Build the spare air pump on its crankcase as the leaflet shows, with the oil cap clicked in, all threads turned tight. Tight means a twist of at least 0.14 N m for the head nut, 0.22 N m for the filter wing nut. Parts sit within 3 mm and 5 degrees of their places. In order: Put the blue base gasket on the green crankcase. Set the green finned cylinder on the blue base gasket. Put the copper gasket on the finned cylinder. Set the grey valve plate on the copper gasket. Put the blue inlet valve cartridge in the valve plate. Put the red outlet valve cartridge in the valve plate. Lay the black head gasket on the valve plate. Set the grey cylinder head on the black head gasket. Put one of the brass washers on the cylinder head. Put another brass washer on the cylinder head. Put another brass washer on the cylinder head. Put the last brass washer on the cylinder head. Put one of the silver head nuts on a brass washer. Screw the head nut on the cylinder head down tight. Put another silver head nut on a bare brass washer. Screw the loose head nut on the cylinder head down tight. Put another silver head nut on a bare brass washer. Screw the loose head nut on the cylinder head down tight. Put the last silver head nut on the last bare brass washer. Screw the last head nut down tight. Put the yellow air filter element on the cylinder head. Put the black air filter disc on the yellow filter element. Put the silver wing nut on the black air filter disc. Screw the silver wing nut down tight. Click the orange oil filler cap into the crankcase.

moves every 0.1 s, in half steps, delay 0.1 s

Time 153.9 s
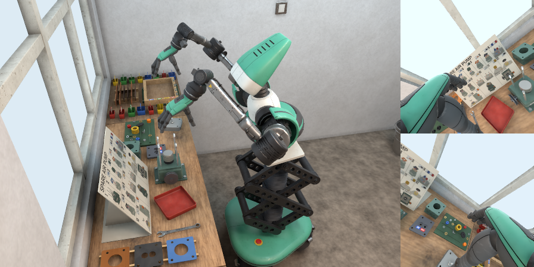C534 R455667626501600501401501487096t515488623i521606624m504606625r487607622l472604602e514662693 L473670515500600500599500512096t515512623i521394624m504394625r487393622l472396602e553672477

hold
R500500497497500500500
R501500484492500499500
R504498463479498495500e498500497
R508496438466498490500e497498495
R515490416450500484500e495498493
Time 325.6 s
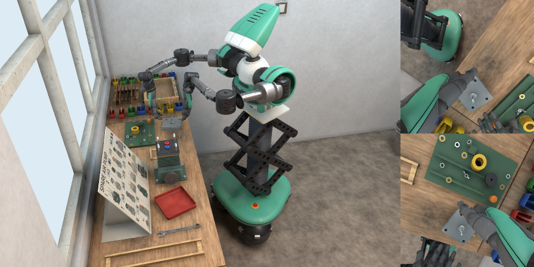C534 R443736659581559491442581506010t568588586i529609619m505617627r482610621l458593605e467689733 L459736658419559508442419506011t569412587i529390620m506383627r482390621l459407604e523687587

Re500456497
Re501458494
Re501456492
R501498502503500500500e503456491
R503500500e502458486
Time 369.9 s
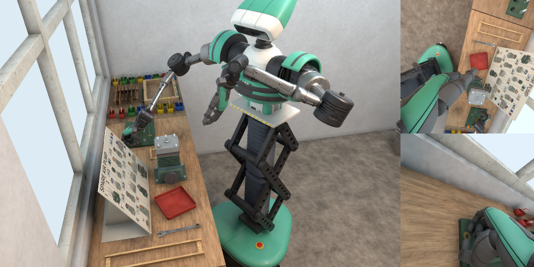C534 R399763613500600500405500531006t517531606i518561607m506544574r490541566l478539560e466672666 L495651516418541540466409524010t569412587i529391620m505384627r482390621l459407604e600635477

Rt500503500i500496501
Rt500504500i500496500
Rt500501499i500499499m500500499l501500499
Rt501503498i501497498m500500497r500500497l501500497
hold
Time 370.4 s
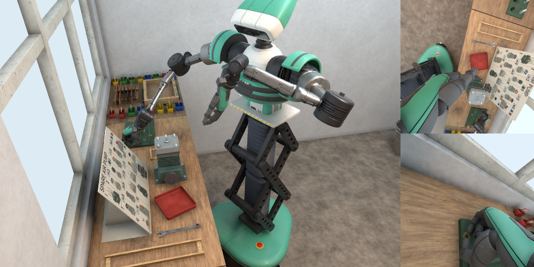C534 R399763613500600500405500531004t517532607i518560608m506544574r490541566l479539560e466672666 L495651516418541540466409524010t569412587i529391620m505384627r482390621l459407604e600635477

Rt501504498i501495498m500500497r500500497
R502498499t500504498m500500497r500500497l500500498
R502492499m500500497l500500498
R500484500m500500497r500500497l500500498
R498476501m500500497r500500497l501501498
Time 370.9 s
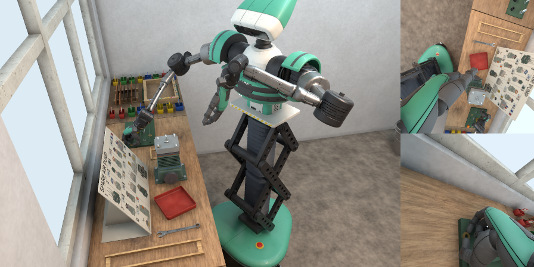C534 R399762613500600500405500531004t518532606i518560608m507544569r490540561l479539555e466671667 L495651516418541540466409524010t569412587i529391620m505384627r482390621l459407604e600635477

R500468500
R500466500m500500497r500501498l500501498
R500478500
R500492500
Rm500501499r499501499
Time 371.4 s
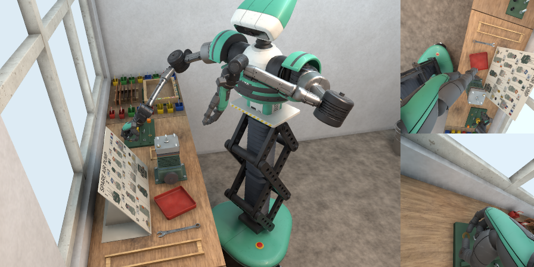C534 R399756613500600500405500531004t518532606i518560608m507544565r490541558l479541553e466669669 L495651516418541540466409524010t569412587i529391620m505384627r482390621l459407604e600635477

hold
R500494500
R507472495
R513444491500498500500
R520418486500496500500
R521402485500494500500
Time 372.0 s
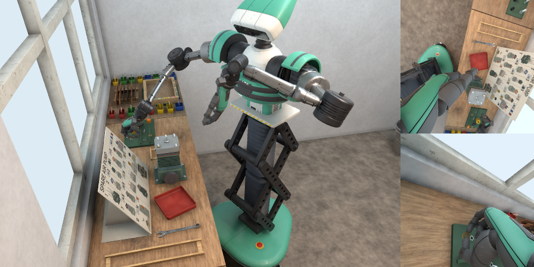C534 R402745611500600500405500530005t518533606i518560608m507545564r490542558l478541553e467664672 L495651516418541540466409524010t569412587i529391620m505384627r482390621l459407604e600635477

R522394482
R525394480499494498500
R533398474500492500500
R545408466500490500500
R565436453500486497500
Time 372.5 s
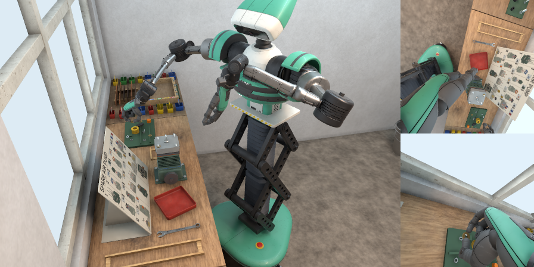C534 R409720606499600500403499524005t518533606i518560608m507545564r490542558l478541553e468657677 L495651516418541540466409524010t569412587i529391620m505384627r482390621l459407604e600635477

R579464442500484497500e492496489
R588486434500482500500
R589496431500480500500
R591502432500480497500
R590500433499480498500
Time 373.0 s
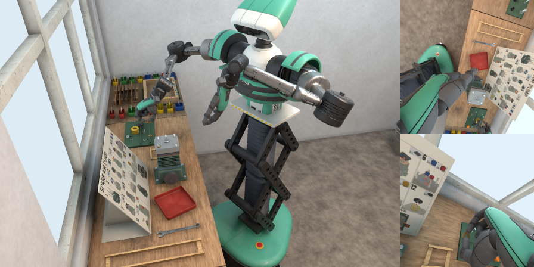C534 R431714590500600500400500508005t518533606i518560608m507545564r490542558l478541553e466657674 L495651516418541540466409524010t569412587i529391620m505384627r482390621l459407604e600635477

R591500434500480500500
R589500436500482500500e483532444
R585500436500482500500e484530438
R578500441499482498500e488528440
R566500452499486498500
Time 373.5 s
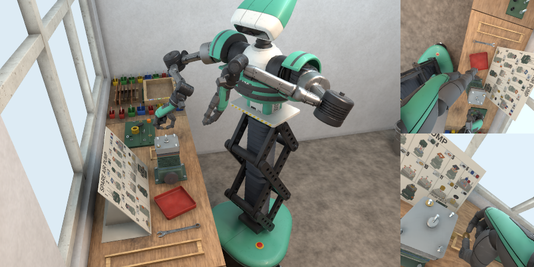C534 R454714572500600500400500491005t518533606i518560608m507545564r490542558l478541553e462666660 L495651516418541540466409524010t569412587i529391620m505384627r482390621l459407604e600635477

R548500467500490500500
R526500482
hold
hold
hold
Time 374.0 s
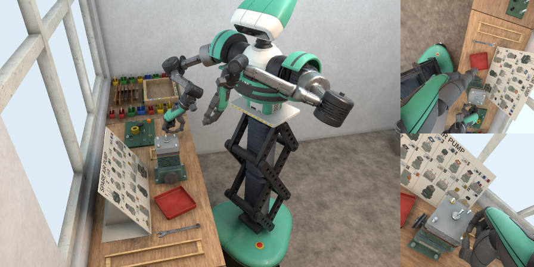C534 R463714566500600500401500485005t518533606i518560608m507545564r490542558l478541553e460671651 L495651516418541540466409524010t569412587i529391620m505384627r482390621l459407604e600635477

R500502500
R499504498
R499506498
hold
R500502500
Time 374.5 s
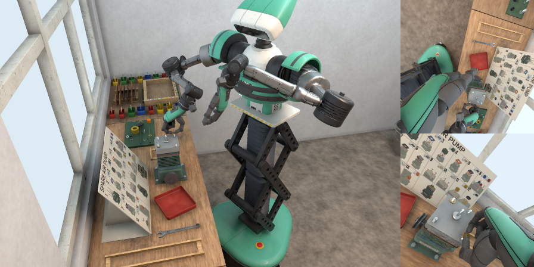C534 R463715566500600500401500485005t518533606i518560608m507545564r490542558l478541553e461671651 L495651516418541540466409524010t569412587i529391620m505384627r482390621l459407604e600635477

Rt499503498
R500502500
hold
R501500502
R501500502
hold
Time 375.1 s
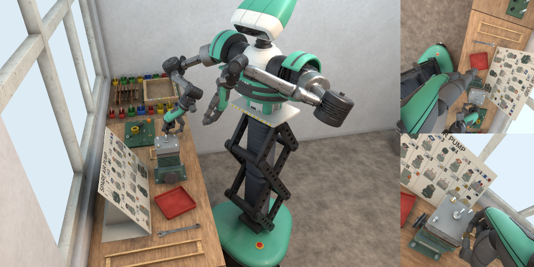C534 R463715566500600500401500485005t518533606i518560608m507545564r490542558l478541553e461671651 L495651516418541540466409524010t569412587i529391620m505384627r482390621l459407604e600635477

R500502500
R500504500
hold
R500502500
hold
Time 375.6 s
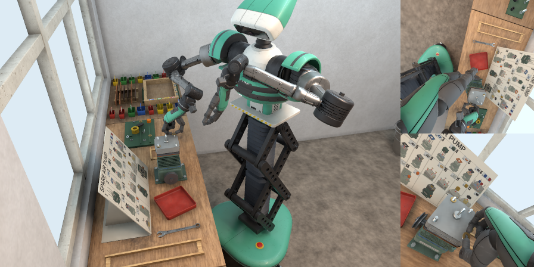C534 R462716566500600500401500485005t518533606i518560608m507545564r490542558l478541553e461671651 L495651516418541540466409524010t569412587i529391620m505384627r482390621l459407604e600635477

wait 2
R500504500
R500508500
R500512500
R500510500
R500506500
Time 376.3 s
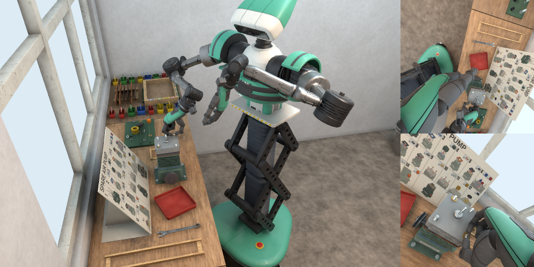C534 R462718566500600500401500485005t518533606i518560608m507545564r490542558l478541553e461672652 L495651516418541540466409524010t569412587i529391620m505384627r482390621l459407604e600635477

hold
hold
Rt500502500i501497499
Rt500499500i500499500
Ri500501500
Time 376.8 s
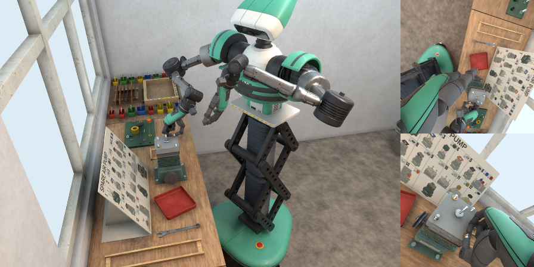C534 R462718566500600500401500485005t518532607i519560608m507545564r490542558l478541553e461672652 L495651516418541540466409524010t569412587i529391620m505384627r482390621l459407604e600635477

Rt500498500i499502500
Rt500497500i499504500
Rt500497500i499504500
Rt500496500i499508500m500499504r500500502l500500502
Ri499508500m500500506l500500503
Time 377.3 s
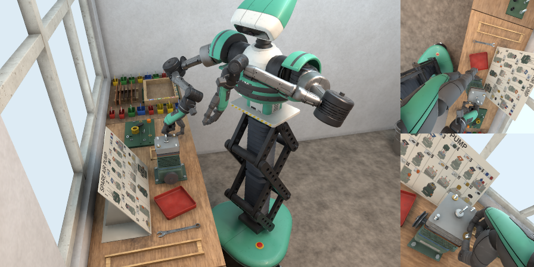C534 R462718566500600500401500485011t518528606i518564607m507544565r490542558l478541553e461672652 L495651516418541540466409524010t569412587i529391620m505384627r482390621l459407604e600635477

Ri499507500m500500506r500499506l500499503
Rm500500506l500500503
R500492500r500499505
R500476500r500500502l501500502
R500462500i500498501m500500501r500500502
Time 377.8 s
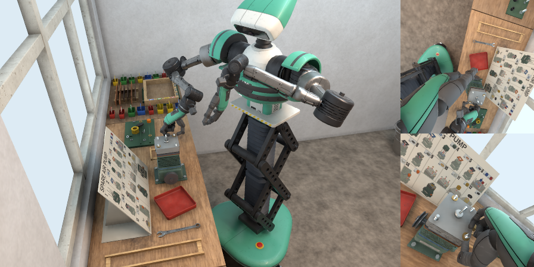C534 R462717566500600500401500485016t518526607i517571607m507544573r490540565l478541557e461672652 L495651516418541540466409524010t569412587i529391620m505384627r482390621l459407604e600635477

R503456500i500497500
R501462502l500499501
R500480500m500500501
Ri500499500
Rl501500501
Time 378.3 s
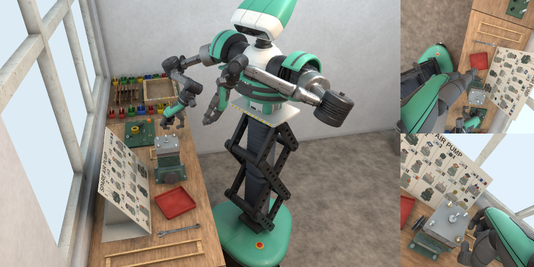C534 R463709566500600500401500485015t518526607i517568607m507544574r490540566l478539559e460670651 L495651516418541540466409524010t569412587i529391620m505384627r482390621l459407604e600635477

hold
B498497496
B493491484
B486482467
B480474452
B477469444
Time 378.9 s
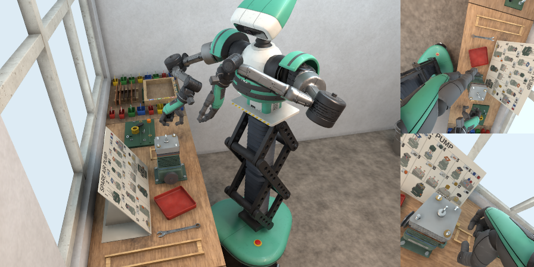C534 R460709582500600501400500494014t518526606i517568608m507544574r490541566l479539559e465670668 L488652529422541548469409527010t569412587i529391620m505384627r482390621l459407604e589635483

B476469442
B477471446
B482477456
B489485472
B496495489
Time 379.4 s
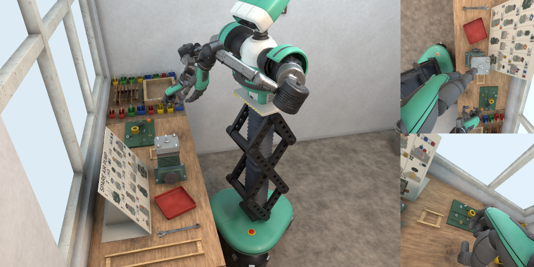C534 R460709620500600499401500511014t518526606i517568608m507544574r490541566l479539559e480670702 L479651564431542560474409533010t569412587i529391620m505384627r482390621l459407604e569635497

hold
hold
hold
hold
hold
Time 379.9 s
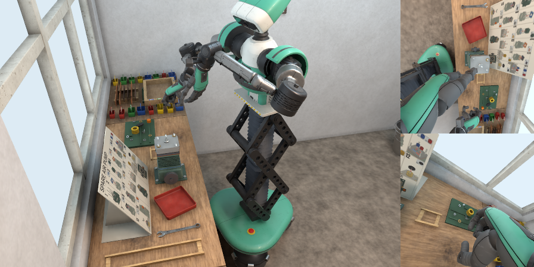C534 R460709619500600500401500511014t518526606i517568608m507544574r490541566l479539559e480670701 L478651562432541560474409532010t569412587i529391620m505384627r482390621l459407604e569635497

hold
L500500497
hold
hold
R484512516500492500500t500499500 L502500472
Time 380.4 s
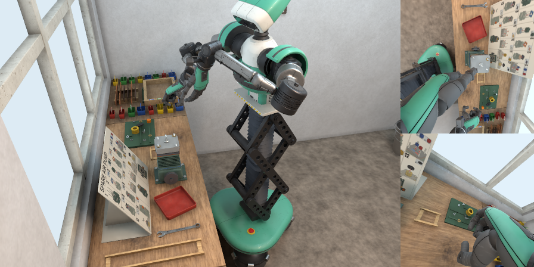C534 R460709619500600500401500511014t518526606i517568608m507544574r490541566l479539559e480670702 L478651562432541560474409532010t569412587i529391620m505384627r482390621l459407604e570635497

R465526534500484500500 L504500443500502500500
R448540548500478500500 L506500418500504500500
R438548555500474500500 L505500399500504500500
R435552560501470502500 L506502389500504500500
R433552561500470503500 L506502389500504500500
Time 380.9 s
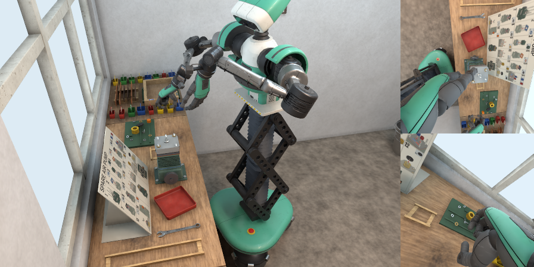C534 R447720631500600500400500490015t517526606i517568608m507544574r490541566l479539559e489664718 L479651540433541562475409533010t569412587i529391620m505384627r482390621l459407604e580639495

R431554562498470501500 L506502389500504500500
R431554562500470500500 L506502389500504500500
R431554562500470500500 L505502392500504500500
R431554562500470500500 L506502396500504500500
R431554562498470501500 L504502414
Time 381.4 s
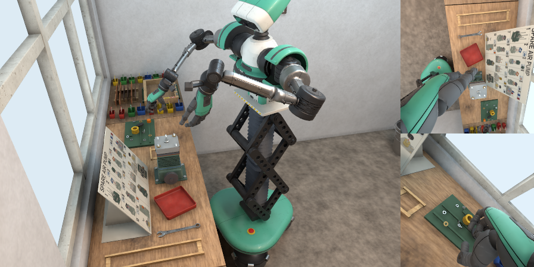C534 R429734648501600501407501463015t517526606i517568608m507544574r490541566l479539559e495659725 L481652510436540566476409533010t569412587i529391620m505384627r482390621l459407604e585640495

R433554561498470501500 L502502440e497494500
R431554562500470500500 L501500470497500500500
R430552561500470500500
R435554560500470500500
R437548556500472503500
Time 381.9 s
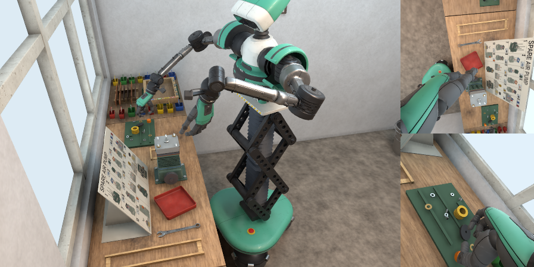C534 R411749664501600500420501439015t517526606i517568608m507544574r490541566l479539559e491662720 L481652502437541566476409534010t569412587i529391620m505384627r482390621l459407604e584639495

R449538545500478503500
R465528534498484501500
R483516517500490500500
R495506506
R500500500501498502500
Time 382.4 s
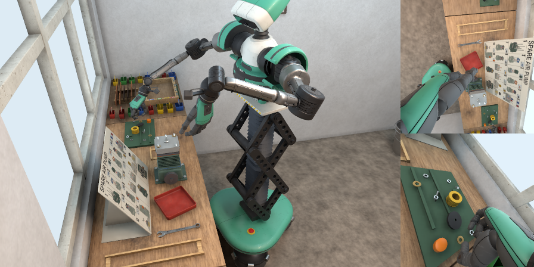C534 R402755672501600500429500430015t517526606i517568608m507544574r490541566l479539559e488669714 L481652502437541565476409534010t569412587i529391620m505384627r482390621l459407604e584639495

R501498502
hold
R500500500
R498514501
R498526504
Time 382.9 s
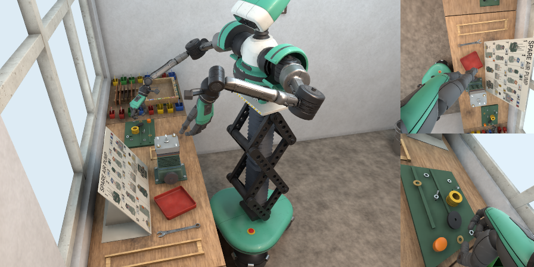C534 R402756672500600500429500430015t517526606i517568608m507544574r490541566l479539559e488670713 L481652502437541565476409534010t569412587i529391620m505384627r482390621l459407604e584639495

R500532503
R500528500
R500522500e495508493
R500516500
hold
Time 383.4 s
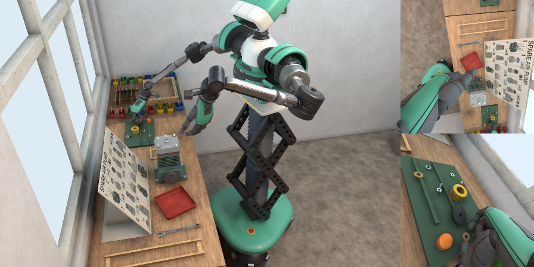C534 R402763672500600500429500430015t517526606i517567607m507544574r490541566l479539559e487674710 L481653502437541565476409534010t569412587i529391620m505384627r482390621l459407604e584640495

Ri500501501
R501504502
Ri500502501
Rt500502500i500499501
Rt500505500i500496501
hold
Rt500504500i500495500
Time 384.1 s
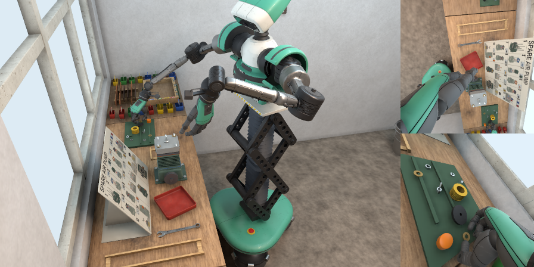C534 R402763672500600500429500430010t518529606i518564607m507544574r490541566l479539559e487674710 L481652502437541566476409534010t569412587i529391620m505384627r482390621l459407604e584640495

Ri501495500
Rt500502500
Rt500502500i500496501
Rt500503500i500496501
Rt500501500i500500501
R501504502t500501499i500499499m500500499r500500499l500500499
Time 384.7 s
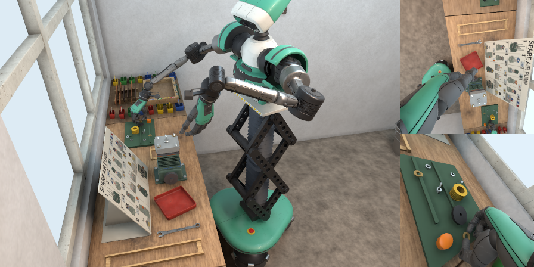C534 R402763672500600500429500430005t517532607i518559608m507544574r490541566l479539559e487674710 L481652502437541566476409534010t569412587i529391620m505384627r482390621l459407604e584640495

Rt501503498i501497498m500500497r500500497l500500497
R501500502
R501492502t500504499i500496499m500500497r500500497
R500484500m500500497r500500497l501501498
R500476500m500500497l501501498
R502470499i501496498m500500497r500500497l500501498
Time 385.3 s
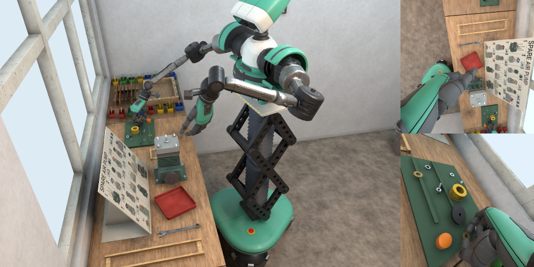C534 R402761673500600500429500430004t518532607i518560608m507544570r490540562l479540556e487673711 L481652502437541566476409534010t569412587i529391620m505384627r482390621l459407604e584640495

R500464500t500503498m500500497r500500497l500500498
R499474498t500502499i500497499m500500497r500501498l500500498
Rm500500499l501500500
Rm500500501r500501501l500500501
R500500500i501497498
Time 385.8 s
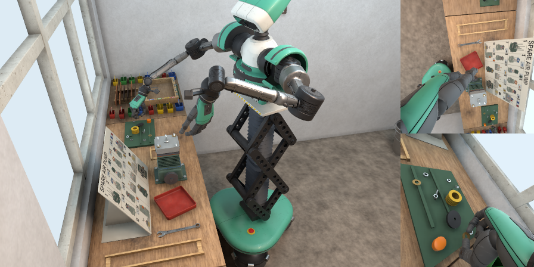C534 R402755672500600500429500430004t517532607i518560608m507544566r490541559l479541553e488669714 L481652502437541566476409534010t569412587i529391620m505384627r482390621l459407604e584640495

R502496499
R504476492
R508450480500502500500
R511422470
R515404463
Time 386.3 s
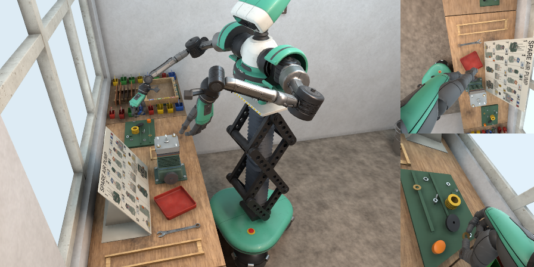C534 R403750670500600500429500430004t517532607i519559608m507544567r490541560l478540554e489666716 L481652502437541566476409534010t569412587i529391620m505384627r482390621l459407604e584640495

R516396460
R516396460500502500500
R517402454t500503498
R522410444i500496498m500500499r500500499l501500499e498474504
R529430426500502500500t500504498i500495498m500500498e492484496
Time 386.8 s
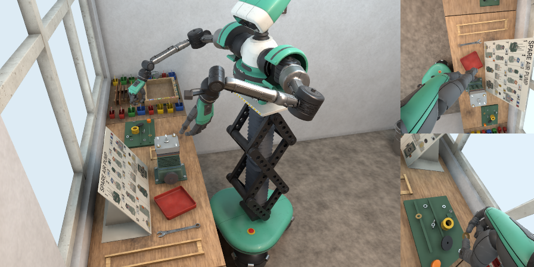C534 R407724659499600500428500431004t517532607i519559608m507544567r490541560l478540554e491656722 L481652502437541566476409534010t569412587i529391620m505384627r482390621l459407604e584640495

R535454410r500501498e485496486
R540480399499502498500i501495498l500501499e473504472
R539494395499502498500m500500499e472514466
R541500394500504500500e468520457
R541502394e466520451
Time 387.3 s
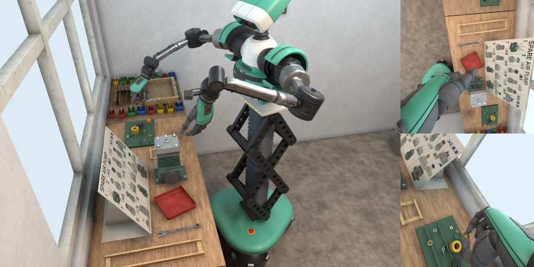C534 R417713633500600500426500432004t517532607i518559608m507544565r490542558l478541553e484657715 L481652502437541565476409534010t569412587i529391620m505384627r482390621l459407604e584640495

R539500395500502500500
R541500394500502500500
R541498394498504501500
R541498394
R542500395500504500500
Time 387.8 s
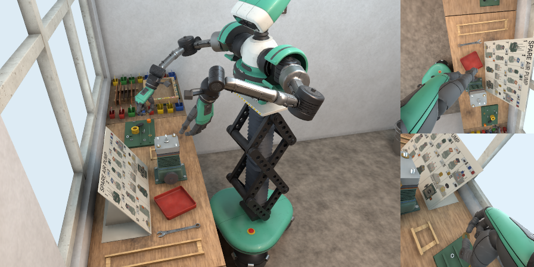C534 R427713607500600500425500434004t517532607i518559608m507544565r490542558l478541553e477661702 L481652502437541565476409534010t569412587i529391620m505384627r482390621l459407604e584640495

R540500397e475512415
R538498398500502500500e480510412
R538498400500502500500e486508413
R539500405500504500500e491508414
R534498413e497506419 Le503494500
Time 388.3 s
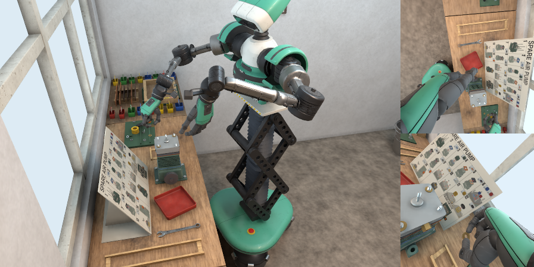C534 R438714576500600501423500436004t517532607i518559608m507544565r490542558l478541553e471665674 L481652502437541565476409534010t569412587i529391620m505384627r482390621l459407604e584640495

R529500426e502506430
R522498444498502501500e504502446
R513500469
R505500489
hold
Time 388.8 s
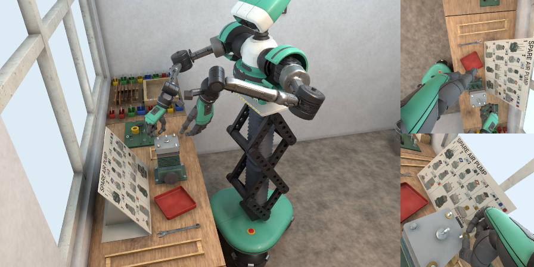C534 R444714561499600500422500438004t517532607i518559608m507544565r490542558l478541553e471666662 L481652502437541566476409534010t569412587i529391620m505384627r482390621l459407604e584639495

hold
R498502501
R499506498
R499506498
R500504500
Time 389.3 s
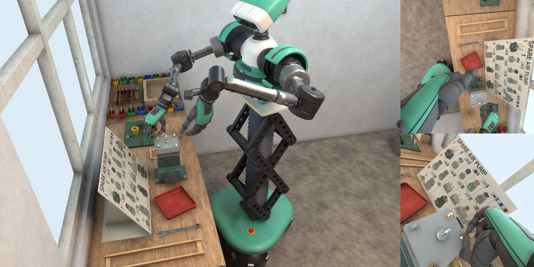C534 R444714561499600500422500438004t517532607i518559608m507544565r490542558l478541553e471667662 L481652502437541565476409534010t569412587i529391620m505384627r482390621l459407604e584639495

R500502500
R500502500
hold
R503500500
R503500500
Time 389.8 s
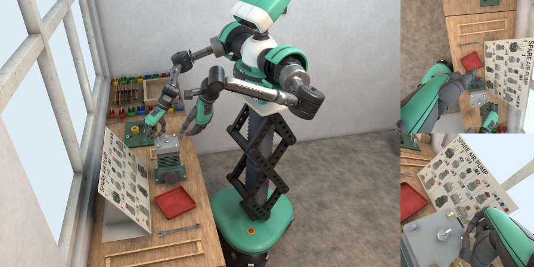C534 R443715561499600500422500438004t517532607i518559608m507544565r490542558l478541553e471667662 L481652502437541565476409534010t569412587i529391620m505384627r482390621l459407604e584639495

R501502502
R498502501
R498502501
R500502500
R500502500
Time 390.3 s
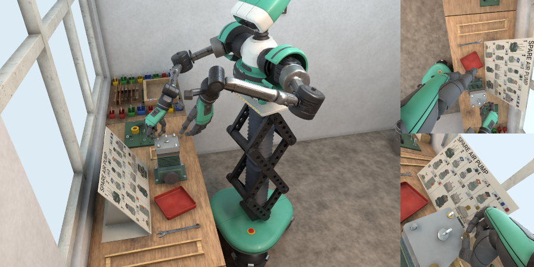C534 R443716561499600500422500438004t517532607i518559608m507544565r490542558l478541553e471667662 L481652502437541566476409534010t569412587i529391620m505384627r482390621l459407604e584639495

hold
hold
R500504500
R500510500
R501512502
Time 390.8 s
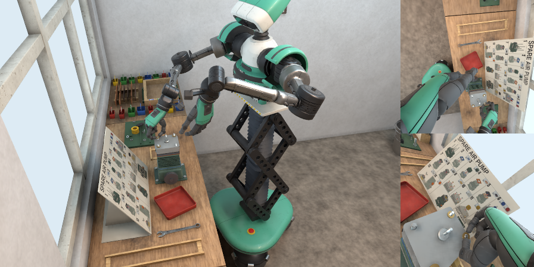C534 R443717561499600500422500438004t517532607i518559608m507544565r490542558l478541553e472667662 L481652502437541566476409534010t569412587i529391620m505384627r482390621l459407604e584639495

R501510502
R500506500
hold
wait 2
Rt500502499i500497499
Rt500500501i500499500
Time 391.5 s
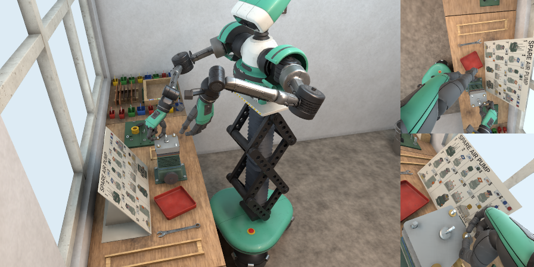C534 R443718561499600500422499438005t517532607i518560608m507544565r490542558l478541553e472668662 L481652502437541565476409534010t569412587i529391620m505384627r482390621l459407604e584639495

Rt500499500i500501500
Rt500498500i500502500
Rt500497500i500503500
Rt500496500i500504500
Rt500493500i499509500m500500503r500499502l500499502
Rt500493500i499509500m500500506r500498503l500498503
Rt499494500i498508500m500500506r500499503l500499502
Ri499503500m499500506l500500502
R500492500i500499500r500500502l500500502
